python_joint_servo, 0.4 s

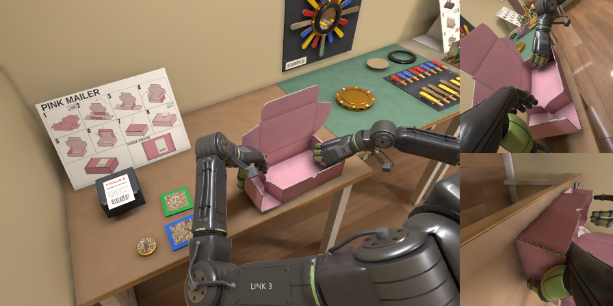R joints 29 32 -47 96 43 -43 -73, 541 -97 21, 76 -6 -65, -7 98 -18, 4, tips 15 36 124, 19 56 126, 3 54 125, -13 51 121, -27 51 109. L joints 38 40 -30 94 77 -80 -40, 490 194 111, 0 -3 -100, -35 94 -3, 77, tips 15 -3 125, 21 -95 126, 4 -96 125, -12 -95 121, -27 -92 108. Torso joints 427. Base. Camera -31 450 786, 67 -25 -70, -42 -91 -8
right.servo_j([0.504, 0.558, -0.821, 1.683, 0.758, -0.744, -1.275])
right.gripper.move(0.004)
right.move_thumb(0.015, 0.036, 0.124)
right.move_index(0.019, 0.056, 0.126)
right.move_middle(0.003, 0.054, 0.125)
right.move_ring(-0.013, 0.051, 0.121)
right.move_little(-0.027, 0.051, 0.109)
left.servo_j([0.669, 0.690, -0.522, 1.637, 1.350, -1.397, -0.707])
left.gripper.move(0.077)
left.move_thumb(0.015, -0.003, 0.125)
left.move_index(0.021, -0.095, 0.126)
left.move_middle(0.004, -0.096, 0.125)
left.move_ring(-0.012, -0.095, 0.121)
left.move_little(-0.027, -0.092, 0.108)
torso.move(0.427)
base.move(0.000, 0.000, 0.000)

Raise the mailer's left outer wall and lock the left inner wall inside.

right.servo_j([0.476, 0.564, -0.827, 1.667, 0.738, -0.687, -1.302])
right.gripper.move(0.000)
right.move_thumb(0.018, 0.063, 0.113)
right.move_index(0.020, 0.041, 0.120)
right.move_middle(0.005, 0.048, 0.122)
right.move_ring(-0.012, 0.048, 0.120)
right.move_little(-0.027, 0.052, 0.109)
left.servo_j([0.686, 0.638, -0.538, 1.377, 1.502, -1.461, -1.163])
left.gripper.move(0.080)
left.move_thumb(0.015, 0.000, 0.125)
left.move_index(0.021, -0.094, 0.125)
left.move_middle(0.004, -0.094, 0.125)
left.move_little(-0.027, -0.096, 0.106)
